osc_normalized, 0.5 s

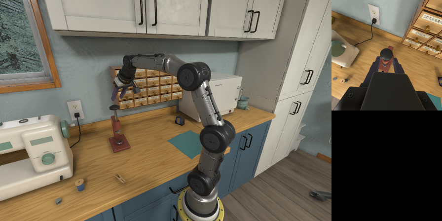R 462 -228 324, 58 -29 -77, -44 -90 0, 36. Camera 25 411 563, 25 -89 -39, -96 -27 0

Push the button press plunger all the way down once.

[-0.331, 0.163, 0.023, -0.001, -0.003, -0.001, -0.99]
